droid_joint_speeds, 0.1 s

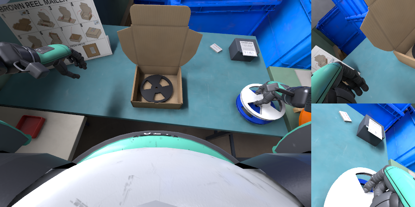R joints 13 114 -59 129 15 -29 105, 316 -448 95, -1 2 -100, 93 -36 -1, 15, tips 16 27 123, 15 68 124, 7 44 63, -10 41 57, -22 40 52. L joints 27 111 -44 140 57 -23 44, 373 283 213, 12 -6 -99, -93 34 -14, 26, tips 15 -26 125, 21 -68 126, 4 -67 125, -13 -67 122, -27 -70 109. Torso joints 328. Base. Head 0 63. Camera 82 -1 562, 41 0 -91, 0 -100 0

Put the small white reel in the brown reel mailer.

[-0.41, -0.14, 0.67, 0.34, 0.10, -0.26, -0.33, 1.00, 0.000, 0.000, 0.000, 0.000, 0.000, 0.000, 0.000, 0.000, 0.000, 0.000, 0.000, 0.000, 0.000, 0.000, 0.000, 0.00, -0.02, 0.02, 0.00, 0.00, -0.03, 0.00, 0.73, 0.000, 0.000, 0.000, 0.000, 0.000, 0.000, 0.000, 0.000, 0.000, 0.000, 0.000, 0.000, 0.000, 0.000, 0.000, 0.000, 0.000, 0.000, 0.00, 0.00, 0.00]
